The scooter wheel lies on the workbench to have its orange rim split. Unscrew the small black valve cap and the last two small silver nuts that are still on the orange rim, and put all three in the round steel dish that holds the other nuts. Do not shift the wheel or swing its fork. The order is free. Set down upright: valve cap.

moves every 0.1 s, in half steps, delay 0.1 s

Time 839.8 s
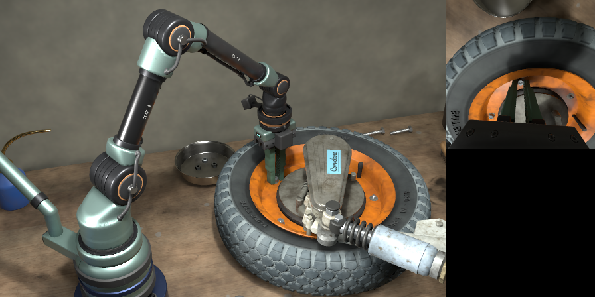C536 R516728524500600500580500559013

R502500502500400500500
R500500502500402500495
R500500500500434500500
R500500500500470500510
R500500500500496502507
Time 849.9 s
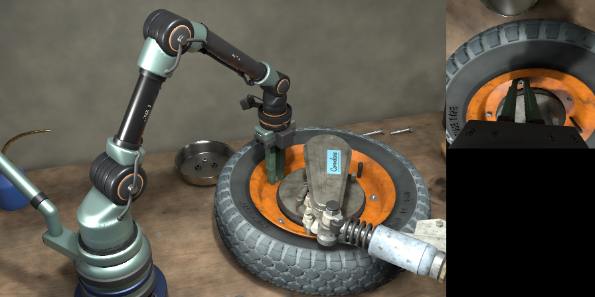C536 R516727524500600500570500571013

R500500502500402500495
R500500502500434500500
R500500500500470500510
R500500500500494500507
R500500500500512500500
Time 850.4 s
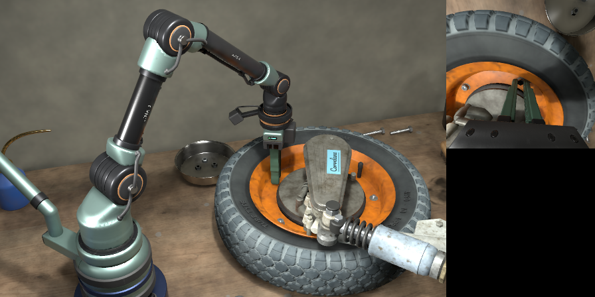C536 R516727524500600500519500598022

R498500500500548500500
R498500498500584500500
R500500498500602500500
R500500498500598500500
R500500500500566500500
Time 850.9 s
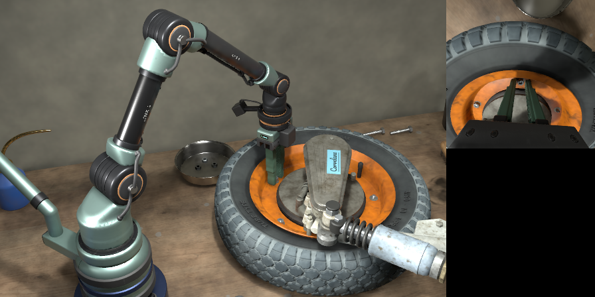C536 R516727524500600500571500570019

R500500500500530500489
R500500500500506500500
R500500500500488500500
R500500502500452500500
R502500502500416500500
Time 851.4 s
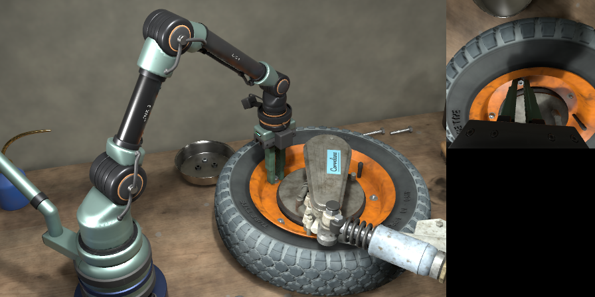C536 R516727524500600500583500556013

R502500502500398500495
R500500502500402500500
R500500502500434500504
R500500500500470500510
R500500500500494500507
